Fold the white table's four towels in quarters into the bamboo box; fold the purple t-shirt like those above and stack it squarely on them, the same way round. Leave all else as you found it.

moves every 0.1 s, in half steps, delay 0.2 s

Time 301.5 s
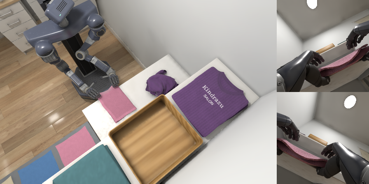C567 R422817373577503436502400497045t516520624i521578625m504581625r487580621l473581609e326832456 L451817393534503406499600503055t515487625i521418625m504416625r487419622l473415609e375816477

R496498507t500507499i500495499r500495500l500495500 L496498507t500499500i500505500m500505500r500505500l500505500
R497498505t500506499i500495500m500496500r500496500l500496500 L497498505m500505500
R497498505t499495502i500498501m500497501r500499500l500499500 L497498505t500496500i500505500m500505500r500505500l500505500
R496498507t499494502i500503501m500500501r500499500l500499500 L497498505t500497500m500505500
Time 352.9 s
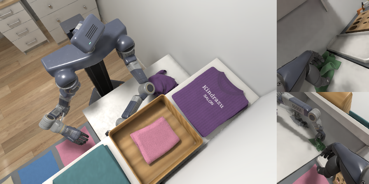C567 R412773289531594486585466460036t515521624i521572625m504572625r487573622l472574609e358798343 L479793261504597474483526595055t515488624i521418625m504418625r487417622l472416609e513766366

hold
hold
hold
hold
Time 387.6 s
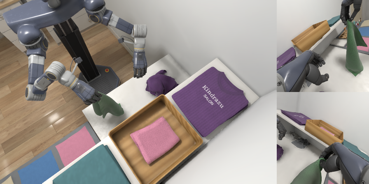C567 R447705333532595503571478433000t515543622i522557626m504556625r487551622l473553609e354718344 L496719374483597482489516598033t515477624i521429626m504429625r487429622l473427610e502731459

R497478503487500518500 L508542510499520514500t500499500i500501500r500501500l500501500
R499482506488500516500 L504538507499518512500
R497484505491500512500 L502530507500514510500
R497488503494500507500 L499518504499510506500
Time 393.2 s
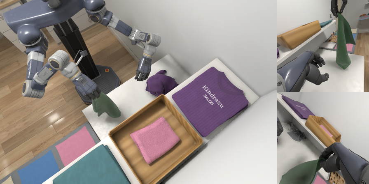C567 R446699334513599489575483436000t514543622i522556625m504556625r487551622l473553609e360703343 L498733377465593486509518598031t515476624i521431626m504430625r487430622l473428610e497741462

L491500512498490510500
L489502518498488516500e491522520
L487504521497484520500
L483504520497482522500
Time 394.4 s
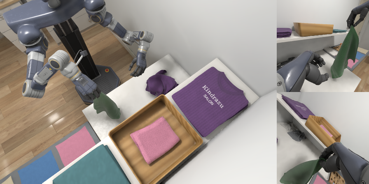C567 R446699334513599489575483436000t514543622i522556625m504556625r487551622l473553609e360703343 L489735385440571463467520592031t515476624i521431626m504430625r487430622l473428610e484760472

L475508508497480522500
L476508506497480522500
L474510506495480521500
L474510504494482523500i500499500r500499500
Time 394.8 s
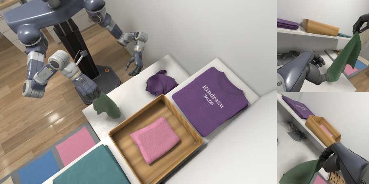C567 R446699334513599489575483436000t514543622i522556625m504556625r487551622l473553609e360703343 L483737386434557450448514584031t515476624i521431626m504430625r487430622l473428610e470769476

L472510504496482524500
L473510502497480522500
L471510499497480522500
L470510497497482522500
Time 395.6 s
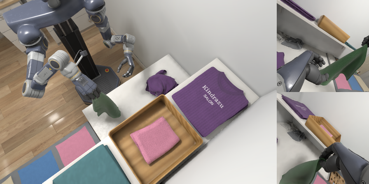C567 R446699334513599489575483436000t514543622i522556625m504556625r487551622l473553609e360703343 L472741384438529427423496564031t515476624i521430626m504430625r487429622l473428610e440778479

L469512490495482521500
L466512486495482519500
L458510479499490512500
L449510471
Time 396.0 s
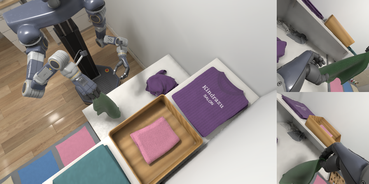C567 R446699334513599489575483436000t514543622i522556625m504556625r487551622l473553609e360703343 L466743382444518419417486554032t515477625i521430626m504429625r487429622l473427610e429778481

L435512461
L425512453
L425510453
L434508459
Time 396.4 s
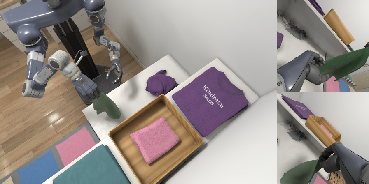C567 R446699334513599489575483436000t514543622i522556625m504556625r487551622l473553609e360703343 L454745374446516418416483552032t515477625i521430626m504429625r487429622l473427610e423777484

L453508472
L473504485
L489500495
hold
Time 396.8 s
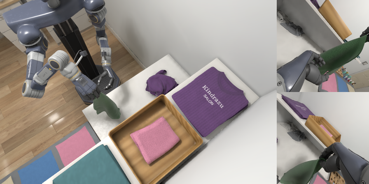C567 R445699334513599489575483436000t514543622i522556625m504556625r487551622l473553609e360703343 L441747365446516418416483552032t515477625i521430626m504429625r487429622l473427610e427777485

L500500502
hold
hold
hold
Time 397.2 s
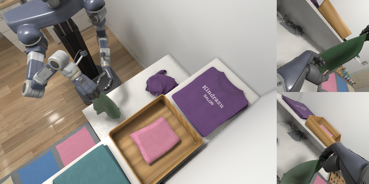C567 R445699334513599489575483436000t514543622i522556625m504556625r487551622l473553609e360703343 L440747364446516418416483552032t515477625i521430626m504429625r487429622l473427610e428777485

hold
hold
hold
hold
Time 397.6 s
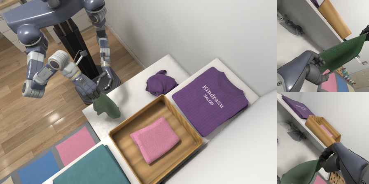C567 R446699334513599489575483436000t514543622i522556625m504556625r487551622l473553609e360703343 L440747364446516418416483552032t515477625i521430626m504429625r487429622l473427610e428777485

hold
hold
hold
hold
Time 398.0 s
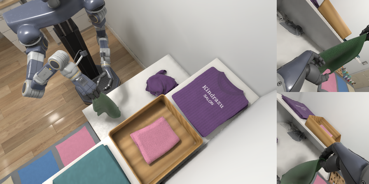C567 R445699334513599489575483436000t514543622i522556625m504556625r487551622l473553609e360703343 L440747364446516418416483552032t515477625i521430626m504429625r487429622l473427610e428777485

L498500500
L495500495
L489502485498500500500
L483506477i500499500m500499500r500499500l500499500
L480508472
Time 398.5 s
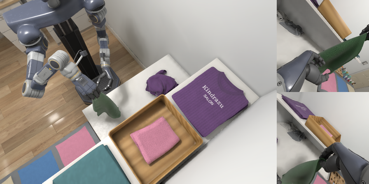C567 R445699334513599489575483436000t514543622i522556625m504556625r487551622l473553609e360703343 L440747363446516417416483552032t515477625i521430626m504429625r487429622l473427610e429777484

L479508468i501500500m500501500r501500500l500500499e560502474
Re496494499 L478506466i500501500m500501500r500501500l500501500e542502481
L477506468t500499500i500502500e558494465
L474504471i500501500m500501500r500501500l500501500
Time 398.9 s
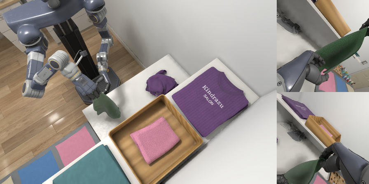C567 R446699334513599489575483436000t514543622i522556625m504556625r487551622l473553609e360702343 L435749355446516417416484552032t515477624i521429626m504430625r488429622l473427609e440778479

L487504476500498500500t500498500i500501500r500501500
L485500484t500499500
L492500492
L494500499
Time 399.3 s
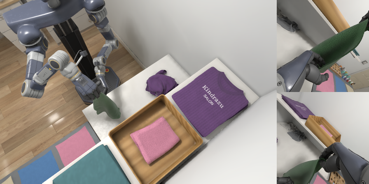C567 R446699334513599489575483436000t514543622i522556625m504556625r487551622l473553609e360702343 L431750349446515417416484552030t515476624i521431626m504430625r487430622l473428609e449777472

hold
hold
Lt500496500i500505500m500504500r500505500l500504500
Lt500495500m500505500l500505500
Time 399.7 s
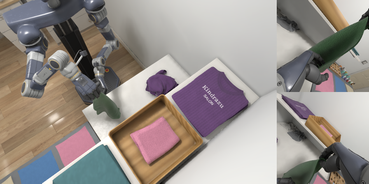C567 R445699334513599489575483436000t514543622i522556625m504556625r487551622l473553609e360702343 L430750348446515417416484552030t515476624i521431626m504430625r487430622l473428609e450776472

Lt500497500i500502500m500501500
Lt500490497i500505498m500502499
Lt500498499i500503499r500505500l500505500
Lt500493498i500505499m500503499r500505500l500506500
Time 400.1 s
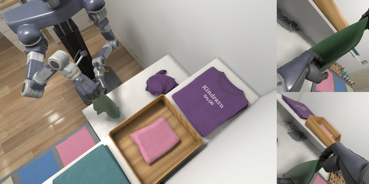C567 R445699334513599489575483436000t514543622i522556625m504556625r487551622l473553609e360702343 L430750348446515417416484552020t515470624i521436625m504434625r487435622l473433609e449776472

Lt500501502i500502501m500504501
Li500502501l500502500
Lt500500502m500504501
Lt500495498i500503499m500502499
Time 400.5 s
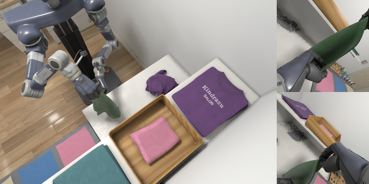C567 R445699334513599489575483436000t514543622i522556625m504556625r487551622l473553609e360702343 L430750348446515417416484552013t515467624i521440625m504438625r487440622l472438609e449776472

Lt501486496i500508498m500504499r500506500l500506500
Lt500495500i500505500m500505500r500505500l500505500
Lt499500502r500506500l500505500
Lt499505501i500504500m500505500r500506500l500505500
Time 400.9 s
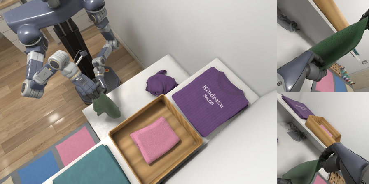C567 R445699334513599489575483436000t514543622i522556625m504556625r487551622l473553609e360702343 L430750348446515417416484552003t516461623i521444625m504442625r487444622l472443609e449776472

Li500506500m500506500r500506500l500505500
Li500506500m500506500r500506500l500505500
Li500506499m500506500l501504500
Lt501494499i500503499m500501499
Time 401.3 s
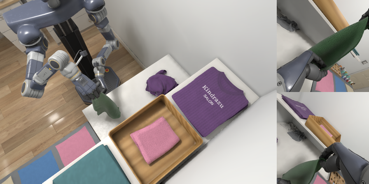C567 R445699334513599489575483436000t514543622i522556625m504556625r487551622l473553609e360702343 L430750348446515417416484552003t515466625i521449626m504448626r487451622l472448609e449776472

Lt501485496i499507497m500503498
Lt502477493i499511496m501505497l500501500
Lt502475491i498512495m501506497
Lt502475491i498513495m501507497
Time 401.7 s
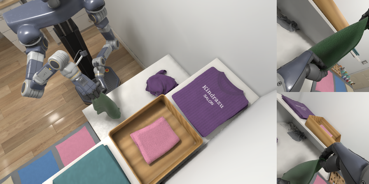C567 R445699334513599489575483436000t514543622i522556625m504556625r487551622l473553609e360702343 L430750348446515417416484552001t515466625i521451625m504450626r487453622l473451609e449776472

hold
Lt503476491
hold
hold
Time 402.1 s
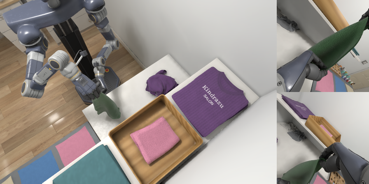C567 R445699334513599489575483436000t514543622i522556625m504556625r487551622l473553609e360702343 L430750348446515417416484552000t515465625i520450625m505450626r487453622l473451609e449776472

hold
hold
hold
hold
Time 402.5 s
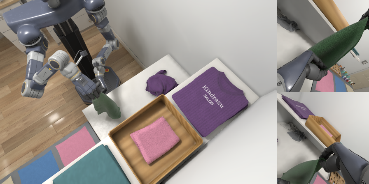C567 R445699334513599489575483436000t514543622i522556625m504556625r487551622l473553609e360702343 L430750348446515417416484552000t515465625i520450625m505450626r487453622l473451609e449776472

hold
hold
hold
hold
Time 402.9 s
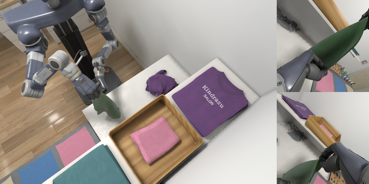C567 R445699334513599489575483436000t514543622i522556625m504556625r487551622l473553609e360702343 L430750348446515417416484552000t515465625i520450625m505450626r487453622l473451609e449776472

hold
hold
hold
hold
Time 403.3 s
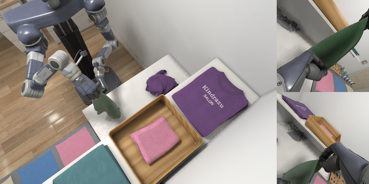C567 R445699334513599489575483436000t514543622i522556625m504556625r487551622l473553609e360702343 L430750348446515417416484552000t515465625i520450625m505450626r487453622l473451609e449776472

hold
L505498503500500498500
R498498501 L513496507503502495500
R498500500498500500500 L524490512505502489500
R497500497 L534486514506504485500
R497500495499500498500 L541484516507506481500
R498500493497500497500 L545482517507506479500e547488495
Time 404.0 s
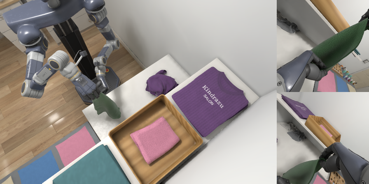C567 R445699334513598489575483437000t514543622i522556625m504556625r487551622l473553609e359703343 L433750350446520418416486552000t515465625i520450625m505450626r487453622l473451609e451776472

R498500493 L548482516510506478500e557482493
R498500493499500498500 L546480515510508478500
R496502493499500498500 L544478515510508478500
R496502493499500498500 L542478512508506477500
